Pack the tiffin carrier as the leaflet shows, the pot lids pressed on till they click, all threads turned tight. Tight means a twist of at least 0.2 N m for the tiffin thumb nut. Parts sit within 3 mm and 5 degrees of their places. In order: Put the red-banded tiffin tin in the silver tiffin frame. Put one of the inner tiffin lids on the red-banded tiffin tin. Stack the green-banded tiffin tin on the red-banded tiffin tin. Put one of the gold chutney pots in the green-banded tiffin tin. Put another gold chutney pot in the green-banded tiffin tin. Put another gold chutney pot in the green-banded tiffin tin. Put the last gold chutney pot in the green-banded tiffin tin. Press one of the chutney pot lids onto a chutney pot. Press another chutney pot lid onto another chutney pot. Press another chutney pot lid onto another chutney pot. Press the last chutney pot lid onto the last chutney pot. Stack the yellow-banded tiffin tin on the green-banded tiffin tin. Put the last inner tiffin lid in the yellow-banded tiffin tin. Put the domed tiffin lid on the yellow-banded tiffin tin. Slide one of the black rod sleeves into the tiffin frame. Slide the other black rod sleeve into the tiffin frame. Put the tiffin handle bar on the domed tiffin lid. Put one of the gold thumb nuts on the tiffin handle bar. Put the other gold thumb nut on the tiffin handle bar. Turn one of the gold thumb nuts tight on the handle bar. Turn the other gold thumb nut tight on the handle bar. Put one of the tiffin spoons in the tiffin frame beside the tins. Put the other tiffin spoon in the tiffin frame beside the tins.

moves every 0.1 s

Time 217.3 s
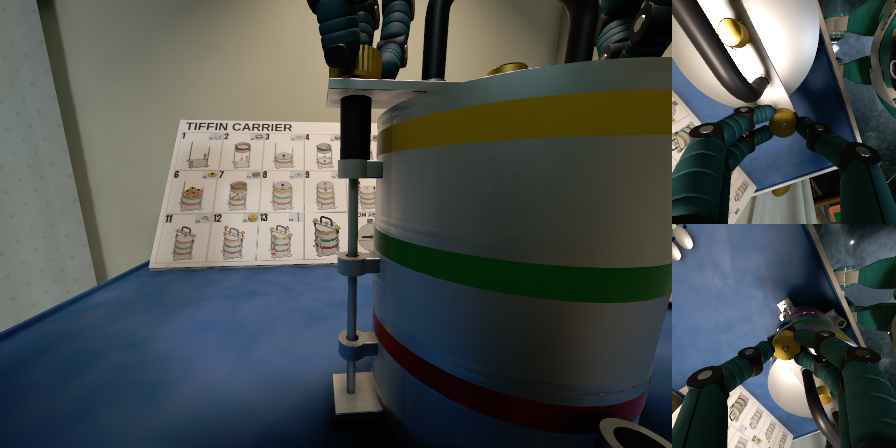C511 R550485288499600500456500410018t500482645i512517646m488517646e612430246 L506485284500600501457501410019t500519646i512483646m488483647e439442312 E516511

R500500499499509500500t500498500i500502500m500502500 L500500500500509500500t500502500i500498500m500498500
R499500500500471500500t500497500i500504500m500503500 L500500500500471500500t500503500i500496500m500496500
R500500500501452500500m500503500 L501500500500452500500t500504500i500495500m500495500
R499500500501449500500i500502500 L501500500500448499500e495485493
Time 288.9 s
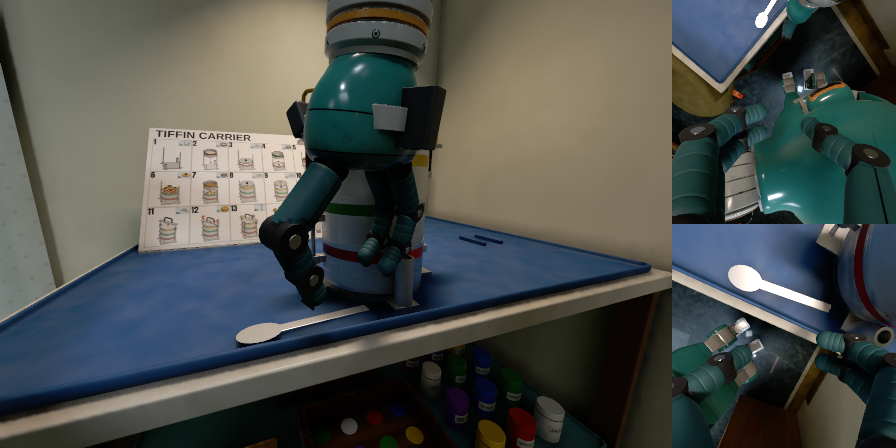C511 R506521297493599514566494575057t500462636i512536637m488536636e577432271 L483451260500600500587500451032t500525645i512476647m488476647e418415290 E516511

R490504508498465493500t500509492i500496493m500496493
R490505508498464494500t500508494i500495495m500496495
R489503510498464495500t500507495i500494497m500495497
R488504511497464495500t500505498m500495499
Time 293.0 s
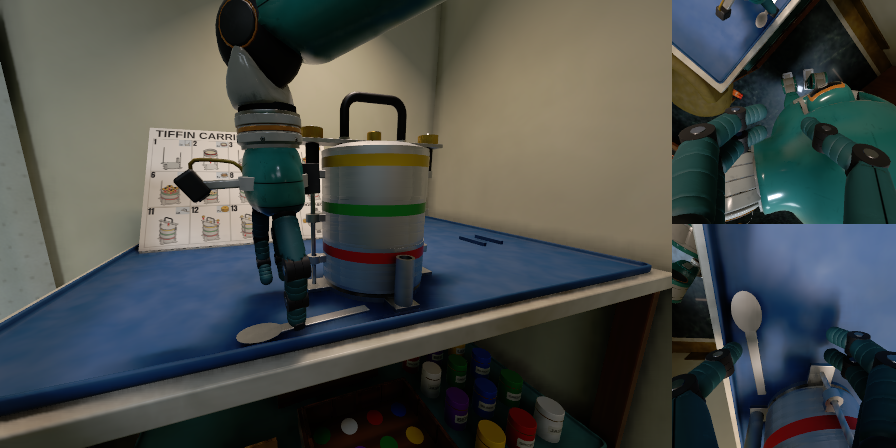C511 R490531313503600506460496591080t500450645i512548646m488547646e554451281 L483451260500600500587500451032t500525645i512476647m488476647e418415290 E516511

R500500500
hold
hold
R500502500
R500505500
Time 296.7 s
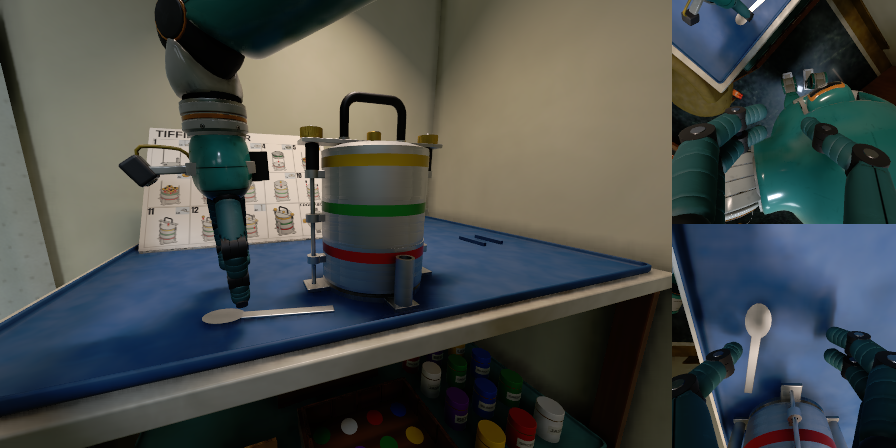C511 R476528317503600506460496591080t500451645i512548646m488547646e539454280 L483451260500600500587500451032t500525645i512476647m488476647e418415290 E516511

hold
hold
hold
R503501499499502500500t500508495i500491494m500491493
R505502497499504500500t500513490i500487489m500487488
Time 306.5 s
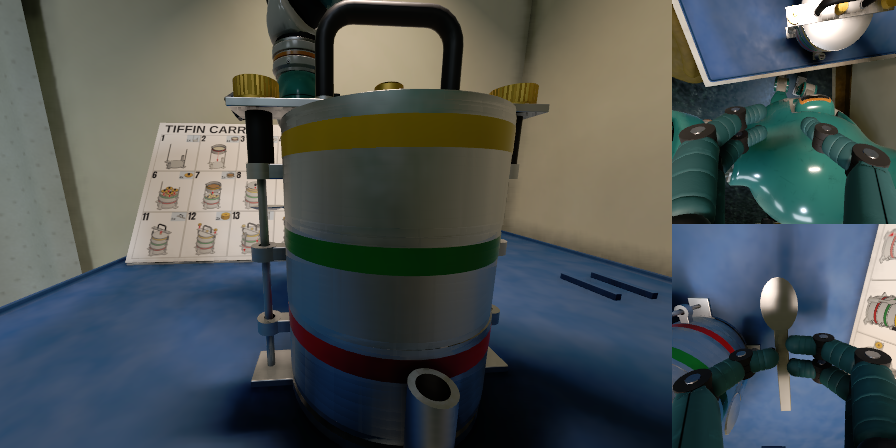C511 R494510326499600500487500599006t500487630i512510631m488510631e555448280 L483442260500600500599500487032t500525645i512476647m488476647e419411286 E516511

R552500517 L500492500500490500500
R552500513500501499500 L500497500
R553502509500501499500e538498494
R554503506e539497492 L500500500
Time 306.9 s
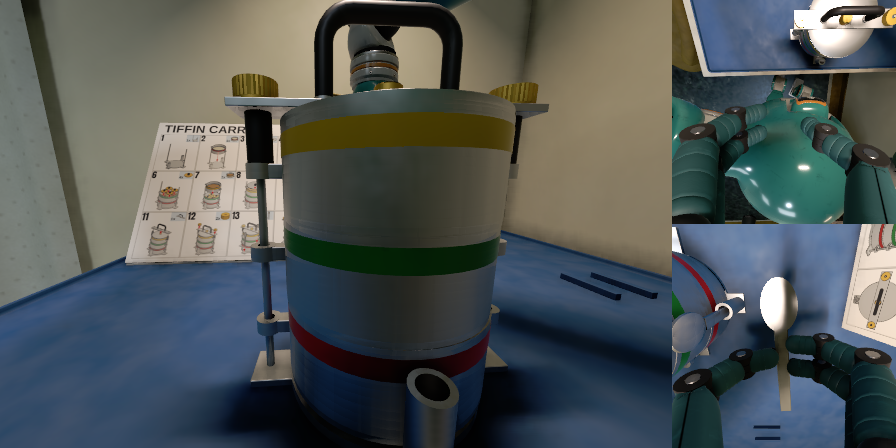C511 R520511333500600500489500599006t500487630i512510631m488510631e571448279 L483439260500600500600500499032t500525645i512476647m488476647e419410285 E516511

R554504503500502500500e539498490
R554504501
R554504500500501499500
R554505498500501499500
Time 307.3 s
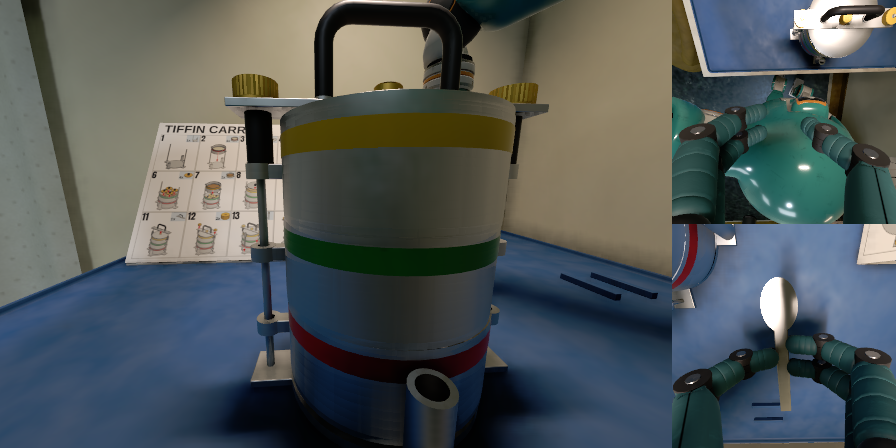C511 R541512333500600500490500600006t500487630i512510631m488510631e588448274 L483439260501600500600499499032t500525645i512476647m488476647e419410285 E516511

R554505498
R554506498500501500500
R553508499
R553508500500501499500e524503484
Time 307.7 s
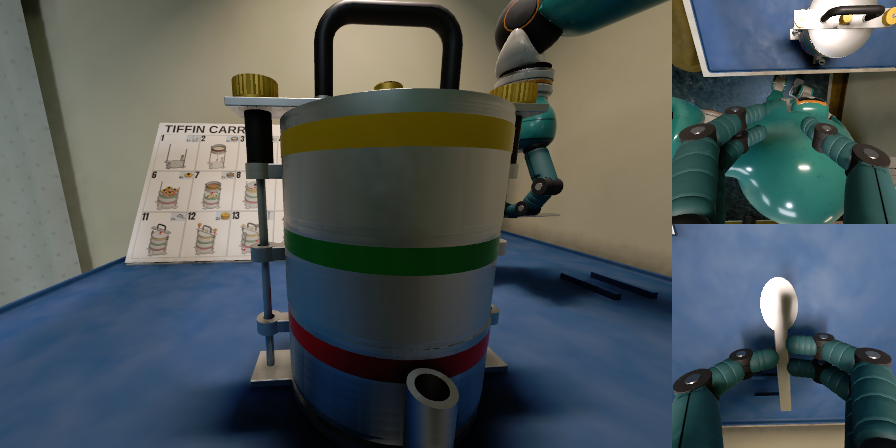C511 R567515332500600500492500600006t500487630i512510631m488510631e602450266 L483439260500600500600500499032t500525645i512476647m488476647e419410285 E516511

R553510500500501499500e522504484
R551513500500501500500e519508488
R548519501500501500500e516511490
R542524501500501499500
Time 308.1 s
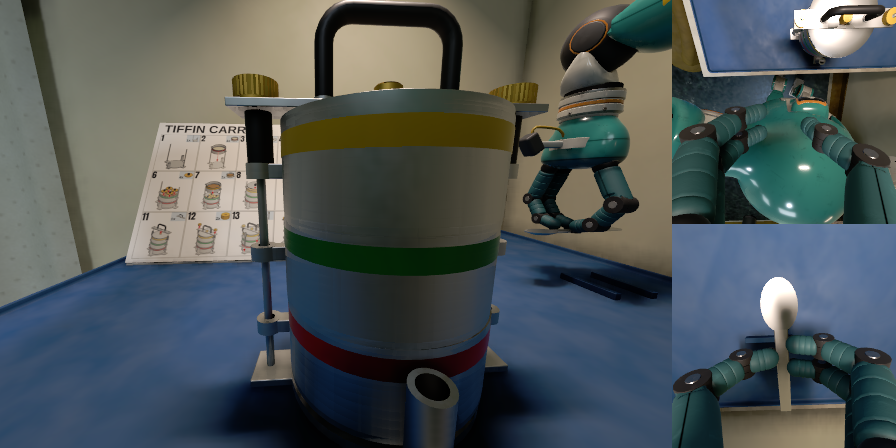C511 R589521331500600500493500600006t500487630i512510631m488510631e610453261 L483439260500600500600500499032t500525645i512476647m488476647e419410285 E516511

R527526501500501499500
R514526500
R505516501
hold
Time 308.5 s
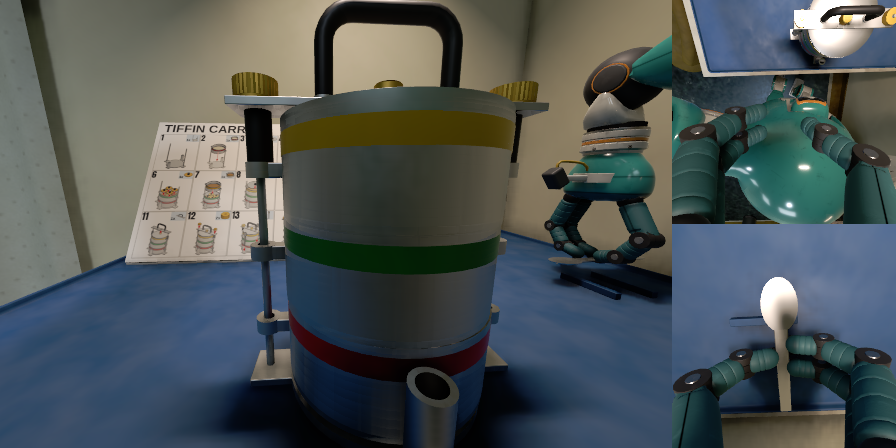C511 R597531331501600500494500600006t500487630i512510631m488510631e612459260 L483439260500600500600500499032t500525645i512476647m488476647e419410285 E516511

R499500500501501500500
hold
R500500500
hold
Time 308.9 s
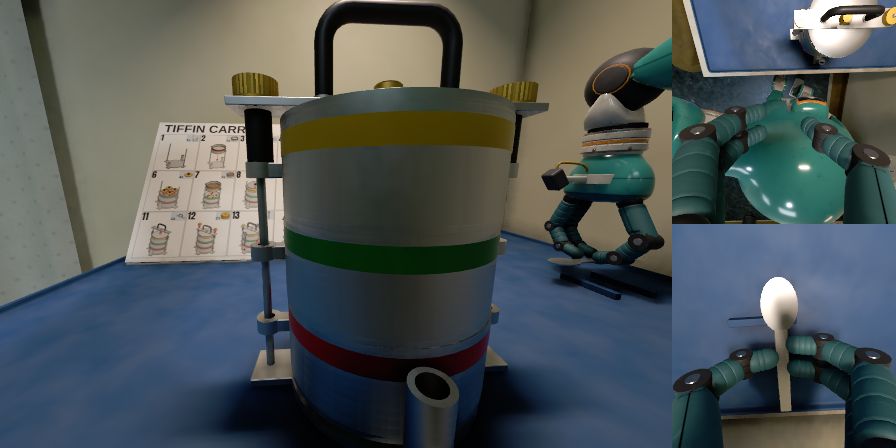C511 R597531331501600501495499600006t500487630i512510631m488510631e612458260 L483439260500600500600500499032t500525645i512476647m488476647e419410285 E516511

R500502500
R500504500500499501500
R500506500
R500506500
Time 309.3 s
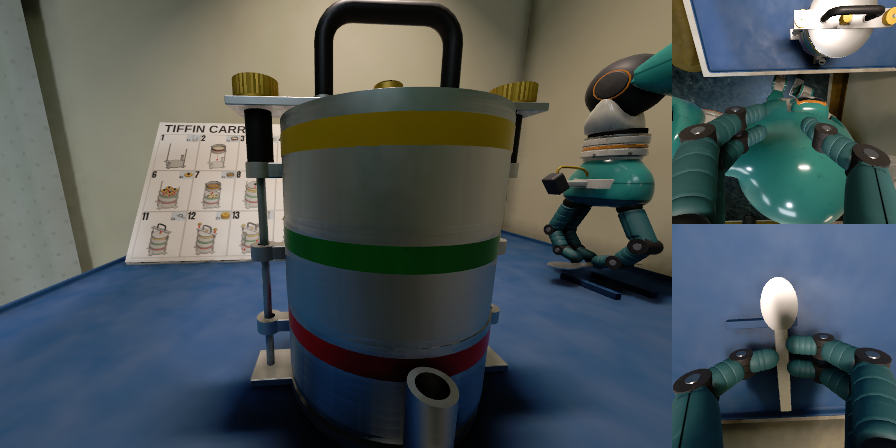C511 R597533331500600501494499600006t500487630i512510631m488510631e613459260 L483439260500600500600500499032t500525645i512476647m488476647e419410285 E516511

R500505500
R501505499501500501500
R501505499
R500505500
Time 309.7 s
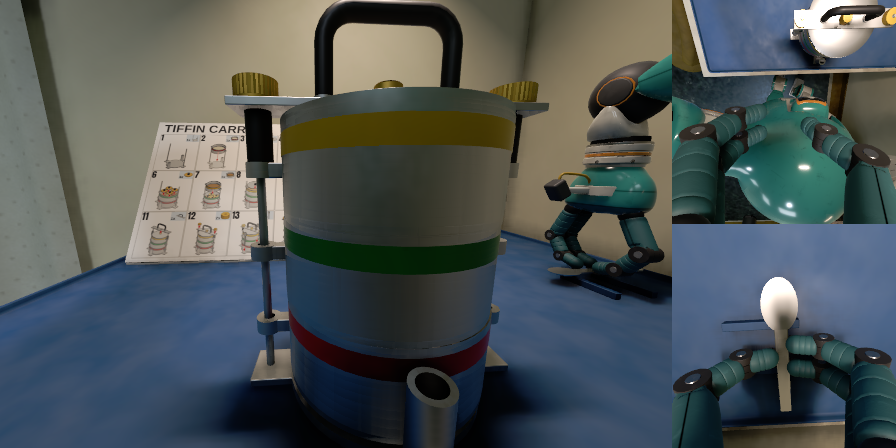C511 R597535331499600501494498600006t500487630i512510631m488510631e613461259 L483439260500600500600500499032t500525645i512476647m488476647e419410285 E516511

R499505500
R500505500
R500504500
R500500500
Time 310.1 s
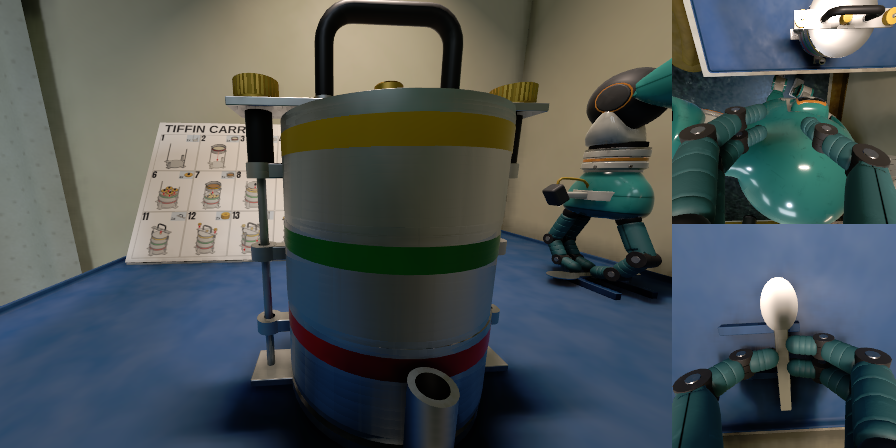C511 R597537331499600502494498600006t500487630i512510631m488510631e613461260 L483439260500600500600500499032t500525645i512476647m488476647e419410285 E516511

hold
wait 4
Ri500494497
Rt500503498i500497499m500497499
Rt500499500i500501500m500501500
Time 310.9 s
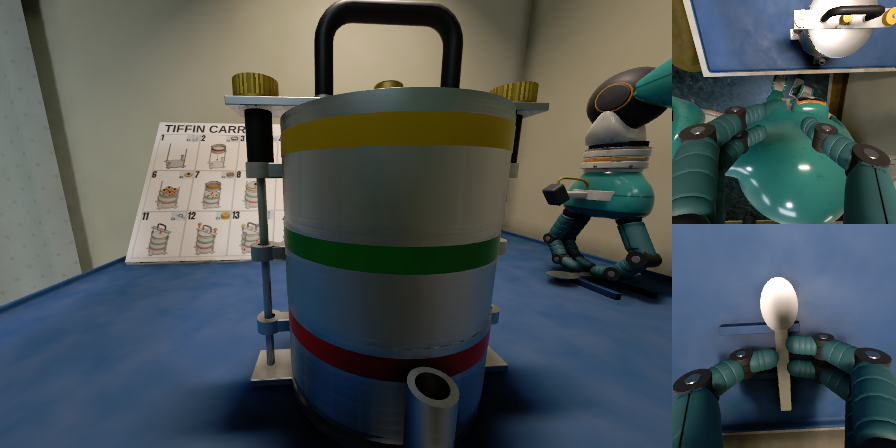C511 R597536331499600501494499600006t500487630i512510631m488510631e613461260 L483439260500600500600500499032t500525645i512476647m488476647e419410285 E516511

R500499500t500498500i500502500m500502500
Rt500497500i500503500m500503500
Rt500493500i500509500m500508500
Rm500508500
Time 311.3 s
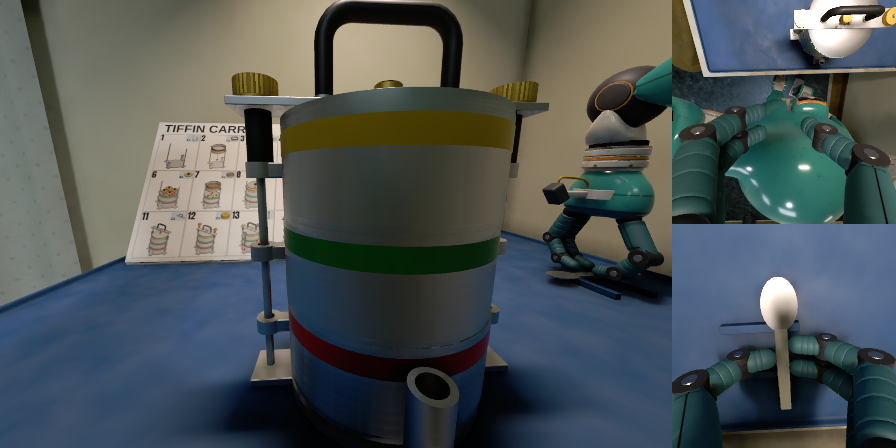C511 R597536331499600501494499600012t500484630i512513631m488513631e613461260 L483439260500600500600500499032t500525645i512476647m488476647e419410285 E516511

Rt500496500i500506499
hold
hold
hold
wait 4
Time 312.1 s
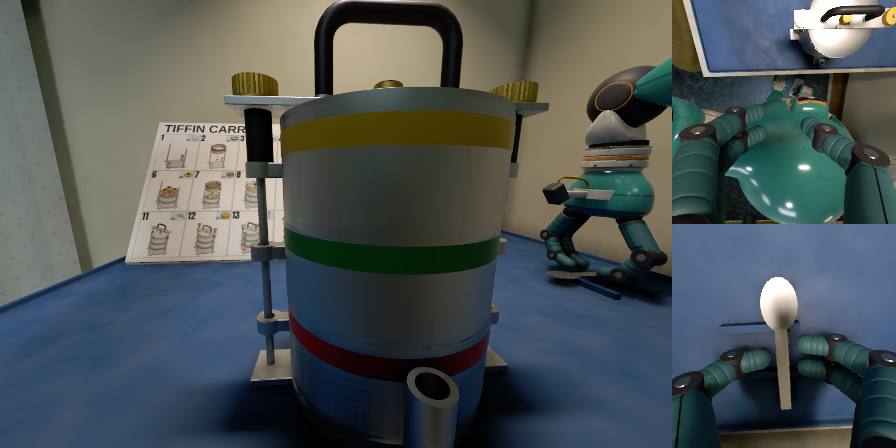C511 R597536331499600501494499600022t500479630i512519631m488519631e613461260 L483439260500600500600500499032t500525645i512476647m488476647e419410285 E516511

R500496500
R500489500
R500481500
R500476499
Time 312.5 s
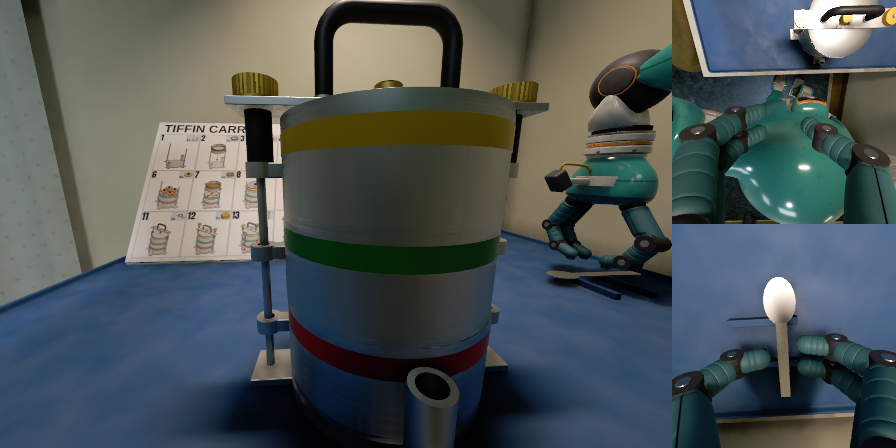C511 R597531331499600502494498600022t500479630i512519631m488519631e613459259 L483439260500600500600500499032t500525645i512476647m488476647e419410285 E516511

R500474499
R500476500
R500483500
R500493500
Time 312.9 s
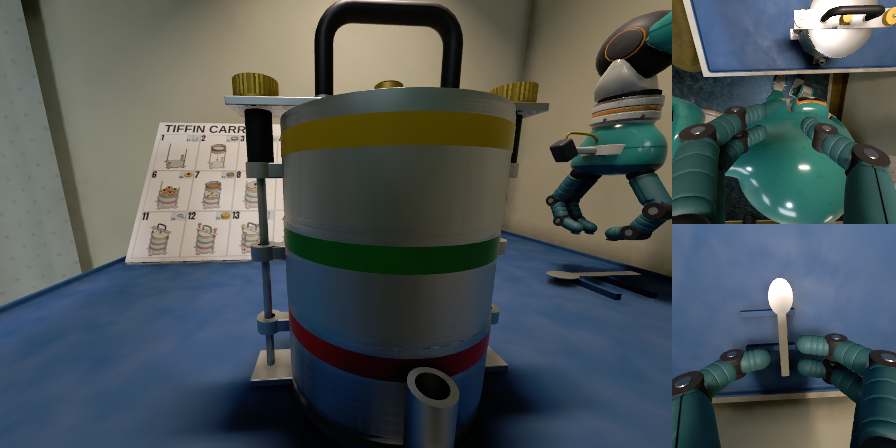C511 R597522331499600502494498600022t500480630i512519631m488519631e613455258 L483439260500600500600500499032t500525645i512476647m488476647e419410285 E516511

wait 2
R500500500
Rt500493507i500508507m500507507
Rt500477515i500525516m500525515
Rt500459517i500539517m500539516
